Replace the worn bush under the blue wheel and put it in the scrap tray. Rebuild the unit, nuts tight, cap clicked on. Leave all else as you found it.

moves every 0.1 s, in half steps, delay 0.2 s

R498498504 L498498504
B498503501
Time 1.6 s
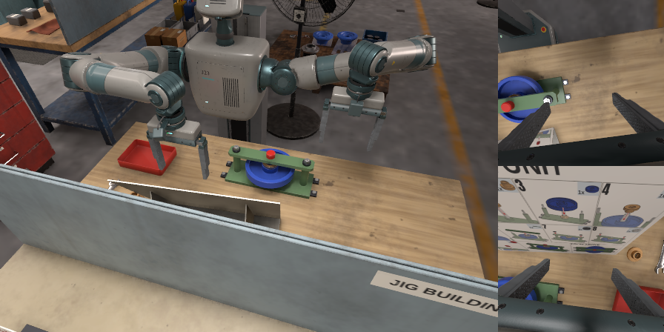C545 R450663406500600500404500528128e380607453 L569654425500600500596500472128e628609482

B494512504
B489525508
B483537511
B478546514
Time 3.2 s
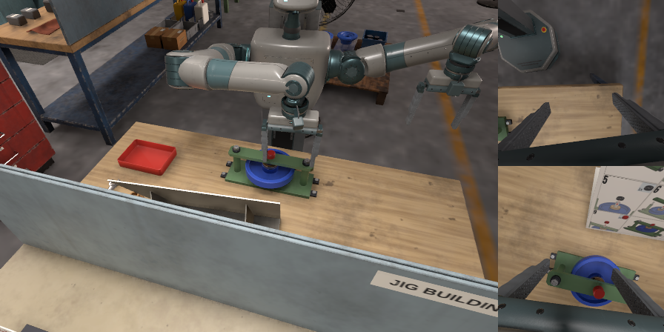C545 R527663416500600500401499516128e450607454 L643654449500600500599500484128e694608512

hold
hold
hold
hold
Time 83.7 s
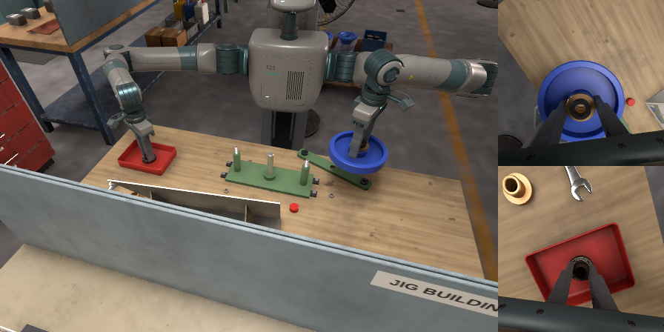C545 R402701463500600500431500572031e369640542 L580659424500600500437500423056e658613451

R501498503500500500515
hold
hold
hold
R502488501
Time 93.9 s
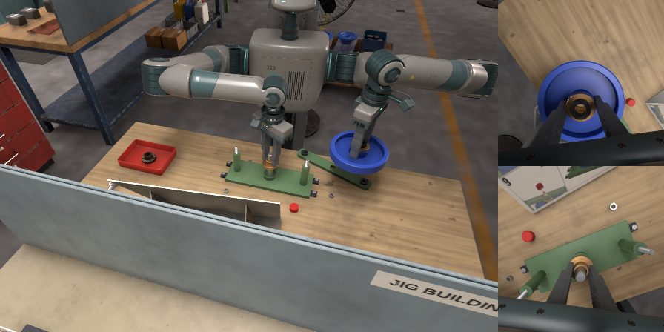C545 R515685438500600500431500572031e433614457 L580659424500600500437500423056e658613451

R497528503
R497516503
hold
hold
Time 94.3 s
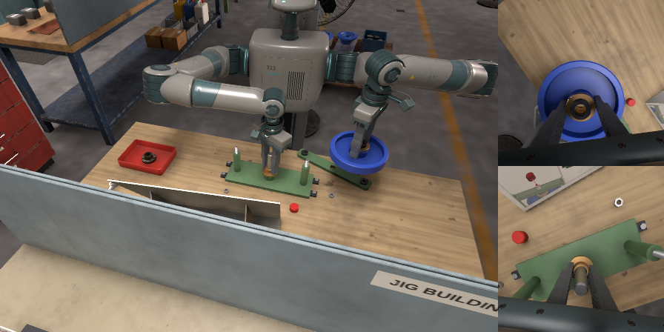C545 R515693438500600500431500572031e432619456 L580659424500600500437500423056e658613451

hold
R498496504
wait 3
R498498504500500500529
hold
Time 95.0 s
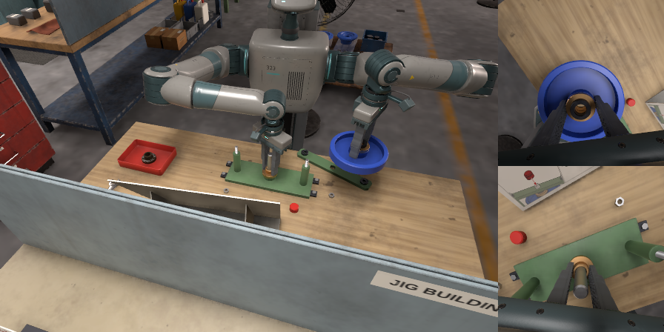C545 R515694438500600500431500572031e433619456 L580659424500600500437500423056e658613451

hold
hold
R497492501
R497474501
R497452501
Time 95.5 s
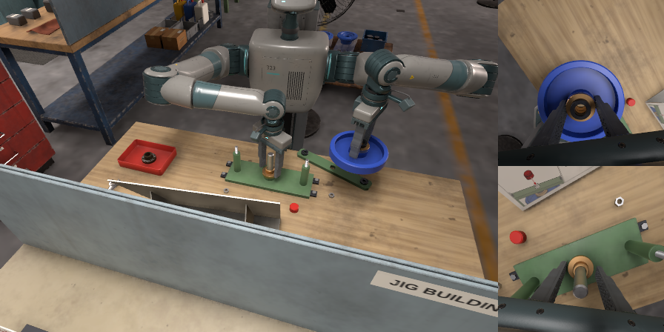C545 R515694438500600500431500572060e433619456 L580659424500600500437500423056e658613451

R498430504
R498416504
R498408504
R497404503500500500497 L491492505
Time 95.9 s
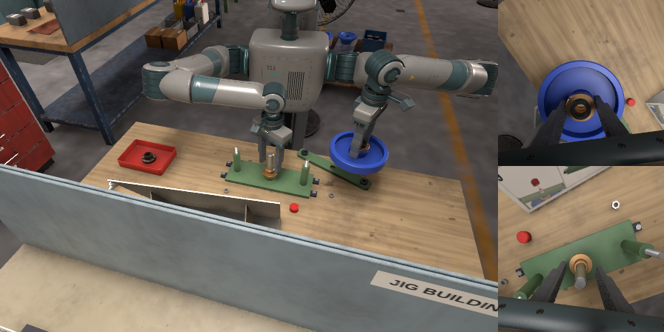C545 R515686438500600500431500572060e433616457 L580659424500600500437500423056e658613451

R489400506e497446523 L473492508
R469404513500500500496 L445490514
R432420528 L408488523
R399442541500500500496 L382486529
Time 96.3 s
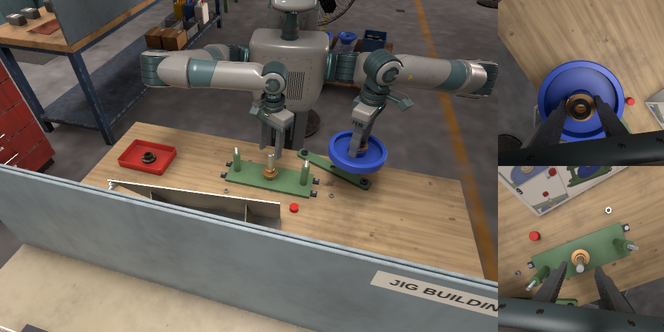C545 R514669438500600500431500572053e432606461 L577659425500600500437500423056e655612449

R375466550 L368484532e394464452
R368482554500500500495 L363484534e386462457
R367492556e385518585 L363484534499500502500e382464462
R367496556502500501496e389524591 L364486535e376468466
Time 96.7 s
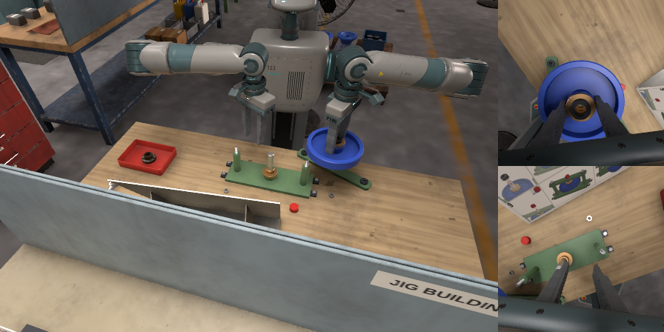C545 R499662444500600499431501572044e421604469 L560658428501600500437501423056e644608443

R365498555e393530597 L363486534e372470469
R365500555e399536599 L365490533e370474475
R368500554e405540604 L365500533e370482479
R375500552e416540604 L378512530e379492483
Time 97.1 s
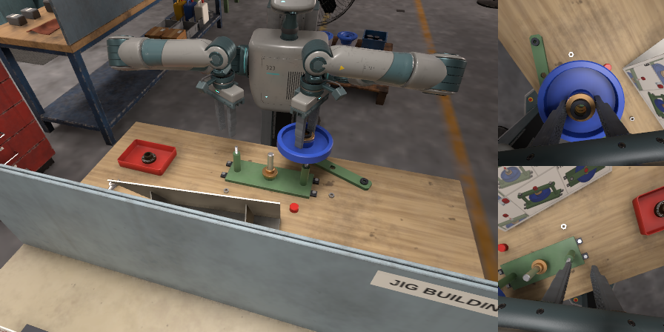C545 R477661452501600500431501572040e402607483 L538656433500600500437500423056e624602437

R390498548 L401530524e402506486
R410498539 L432540518e432516487
R437498528 L466540510e461520488
R463498517 L487528505e484518491
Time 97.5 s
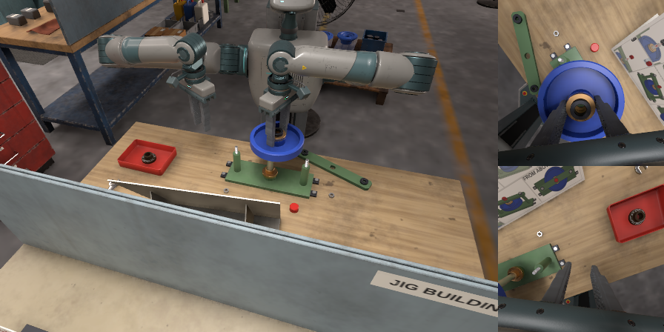C545 R456662460501600500431501572040e387613501 L518660437501600500437500423056e604600434

R481496509 L499514502e494514493
Le497506497
R498498504
hold
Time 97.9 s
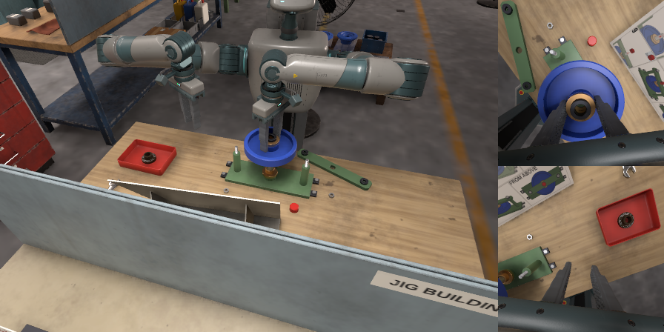C545 R449662462500600500431500572040e382616508 L515665438500600500437500423056e599603433

hold
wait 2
R504496502 L506494502
R508496501 L508494501
L508494501
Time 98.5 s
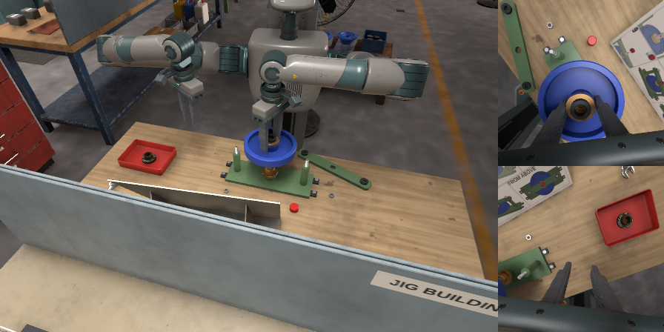C545 R449662462500600500431500572040e382616509 L515665438500600500437500423056e599603432

hold
hold
hold
L501508503
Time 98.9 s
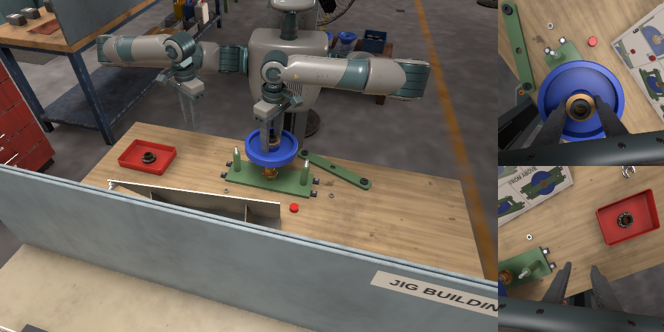C545 R450662462500600500431500572040e382616508 L515665438500600500437500423056e600603432

L501524503
R504498502 L501534503
L502532501
L504526502
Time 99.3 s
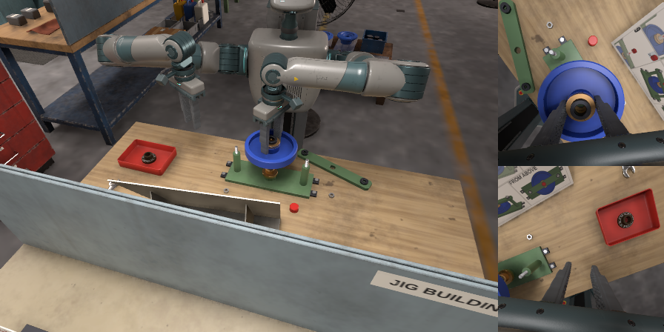C545 R450662462500600500431500572040e382616508 L515668438500600500437500423056e600604432

L503522503
L503520503
L501518503
L502520501e497512497
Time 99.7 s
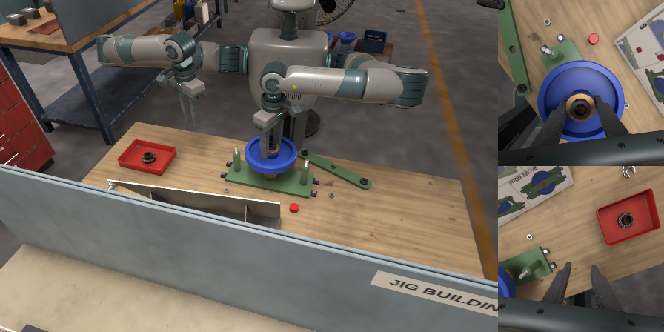C545 R450662462500600500431500572040e382616508 L515673438500600500437500423056e600607431

L504518502e497510497
L503518503e497512497
L503518503e498514495
L501526503e496518494
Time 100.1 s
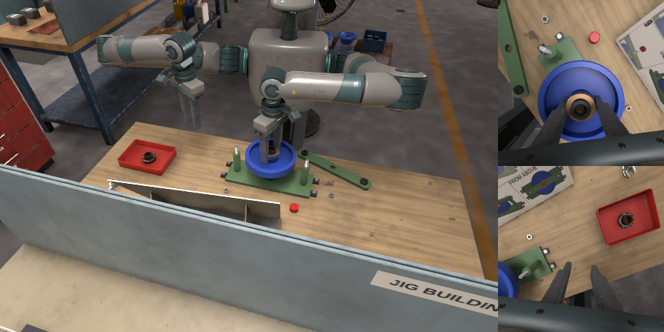C545 R450662462500600500431500572040e382616508 L515678438500600500437500423056e600609430

L502534501e497524492
L502538501e497526492
L504538502e497526492
L503530503e496520494
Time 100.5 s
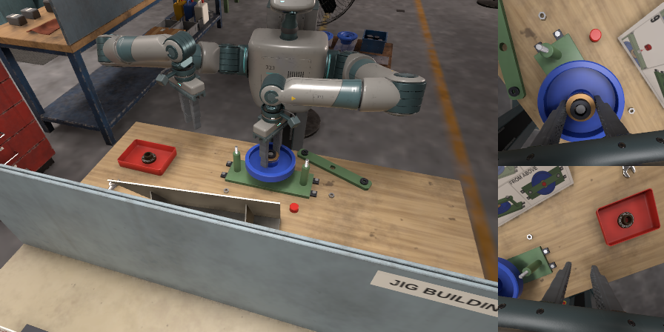C545 R450662462500600500431500572040e382616508 L515683438500600500437500423056e600612429

L503522503e498518495
Le497512497
hold
L502496501
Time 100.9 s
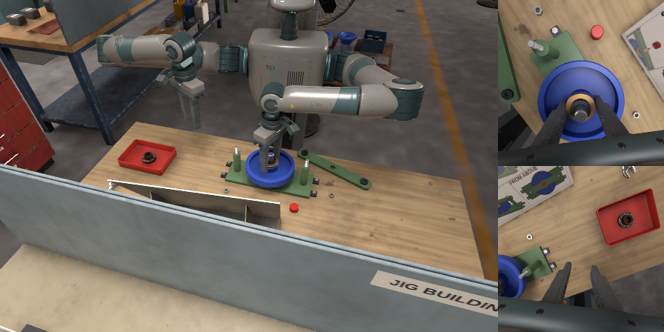C545 R450662462500600500431500572040e382616508 L515689438500600500437500423056e600616428

hold
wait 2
L501500503500500500524
hold
L503500503
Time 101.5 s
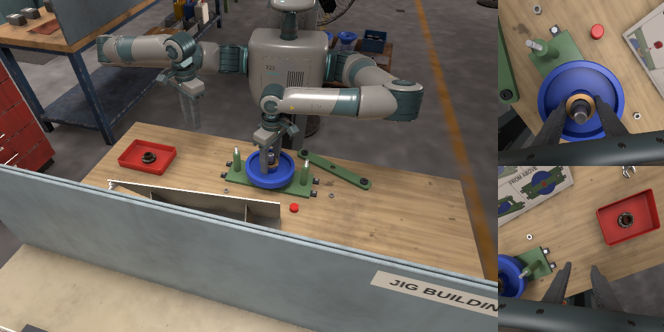C545 R450662462500600500431500572040e382616508 L515689438500600500437500423071e599616428

hold
L504496502
L504480502
L502458501
L502436501e502462512
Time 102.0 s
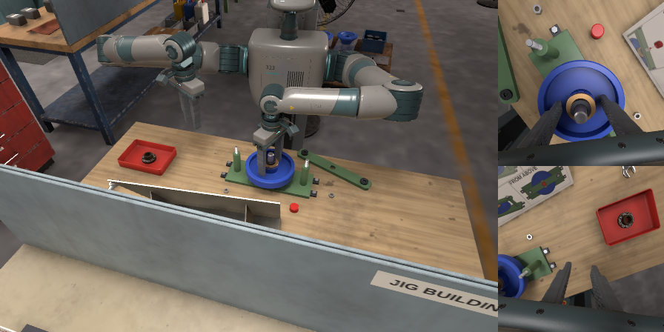C545 R450662462500600500431500572040e382616508 L515690438500600500437500423080e599617428

L501420503
L501410503
L507406503
L534410507
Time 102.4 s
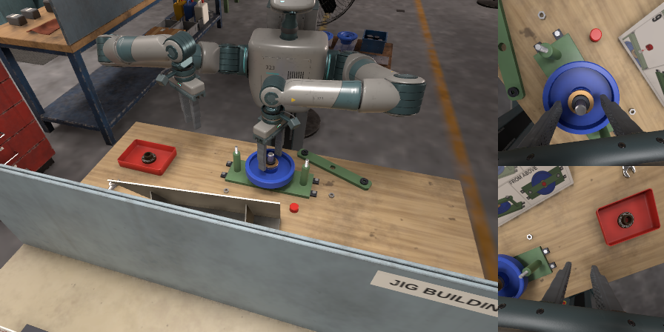C545 R450662462500600500431500572040e382616508 L515681438500600500437500423080e600611429

L567418515500500500496
L602440520e596472524
L626466524e619488525
L638486527e629504527
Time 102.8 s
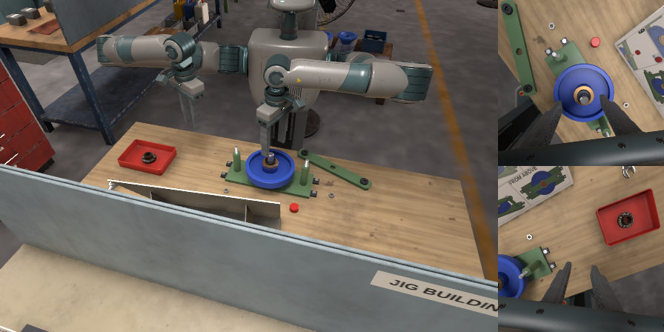C545 R450662462500600500431500572040e382616508 L519667439500600500437500423076e604604432

L642500528501500498496e637516530
L642506528e634522536
L640514527e634530542
L636530528e629540544
